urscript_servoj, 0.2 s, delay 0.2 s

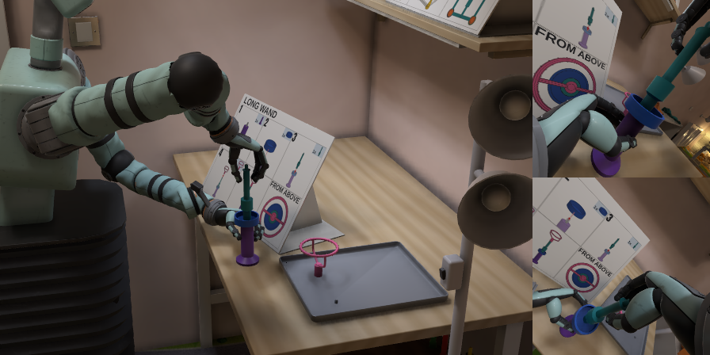R joints 116 65 -104 132 78 -74 117, 456 -121 951, -1 -1 -100, 99 12 -1, 22, tips 13 22 104, 18 57 105, 3 56 105. L joints 29 17 -50 92 6 -11 108, 457 -117 804, 0 -99 -17, -100 0 0, 23, tips 12 -21 104, 17 -56 105, 3 -56 105. Torso joints 206. Base. Camera 155 -1522 1555, 22 89 -39, 97 -24 0
servoj([2.0188, 1.1301, -1.8215, 2.3045, 1.3609, -1.2925, 2.0500]) # right
rq_move(186) # right
set_thumb([0.013, 0.022, 0.104]) # right
set_index([0.018, 0.057, 0.105]) # right
set_middle([0.003, 0.056, 0.105]) # right
servoj([0.5130, 0.2906, -0.8663, 1.6064, 0.1113, -0.1919, 1.8884]) # left
rq_move(183) # left
set_thumb([0.012, -0.021, 0.104]) # left
set_index([0.017, -0.056, 0.105]) # left
set_middle([0.003, -0.056, 0.105]) # left
set_torso([0.206])
set_base([0.000, 0.000, 0.0000])

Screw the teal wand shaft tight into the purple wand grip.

servoj([1.9138, 1.2954, -1.7861, 2.1698, 1.6248, -0.6752, 0.6056]) # right
rq_move(210) # right
set_thumb([0.013, 0.026, 0.104]) # right
set_index([0.018, 0.053, 0.105]) # right
set_middle([0.003, 0.052, 0.105]) # right
servoj([0.5131, 0.2877, -0.8675, 1.5955, 0.1083, -0.1874, 1.8857]) # left
rq_move(230) # left
set_thumb([0.015, -0.065, 0.079]) # left
set_index([0.016, -0.025, 0.089]) # left
set_middle([0.004, -0.038, 0.096]) # left
set_base([0.000, 0.000, -0.0002])
